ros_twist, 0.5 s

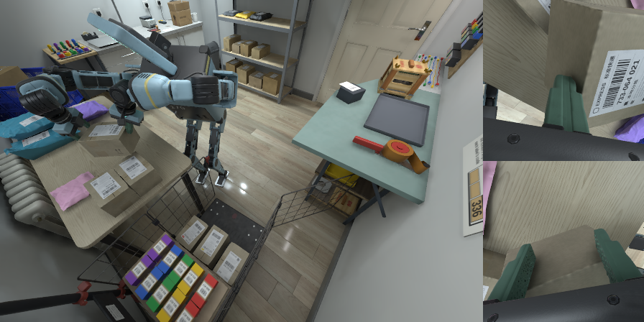R 480 -314 973, -25 -11 -96, -94 -21 27, 65. L 428 -122 982, 4 -40 -92, 13 -91 40, 0. Base. Camera 924 511 1490, -62 -14 -77, -19 98 -2

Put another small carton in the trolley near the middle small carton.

right_twist: {linear: {x: 0.000, y: 0.000, z: 0.000}, angular: {x: 0.00, y: 0.00, z: 0.00}}
right_gripper: {position: 0.065}
left_twist: {linear: {x: 0.000, y: 0.000, z: 0.000}, angular: {x: 0.00, y: 0.00, z: 0.00}}
left_gripper: {position: 0.000}
cmd_vel: {linear: {x: 0.012, y: 0.007}, angular: {z: 0.102}}
